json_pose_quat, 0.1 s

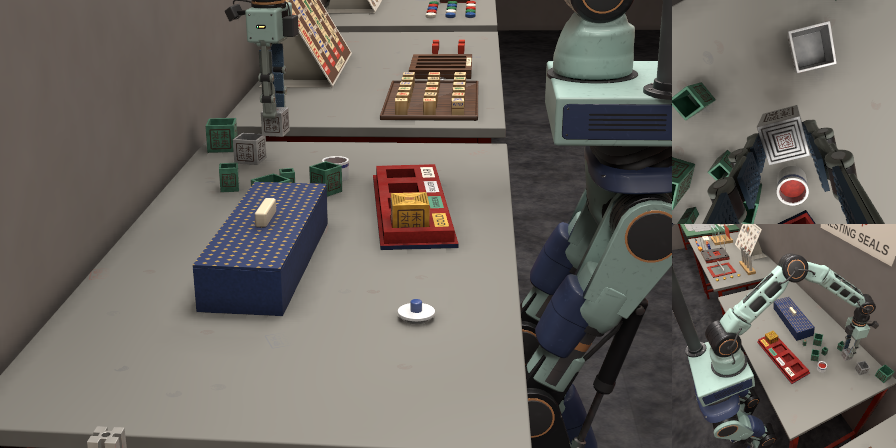R 603 -112 136, -1 0 -100, -14 -99 0, 41. Base. Camera 219 1778 614, 13 -93 -35, -99 -13 -3
{"arm": {"position": [0.603, -0.112, 0.136], "rotation": [0.002, -0.997, 0.072, 0.003], "gripper": 0.041}, "base": [0.000, 0.000, 0.000]}

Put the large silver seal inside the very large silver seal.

{"arm": {"position": [0.641, -0.148, 0.137], "rotation": [0.002, -0.997, 0.080, -0.003], "gripper": 0.032}}
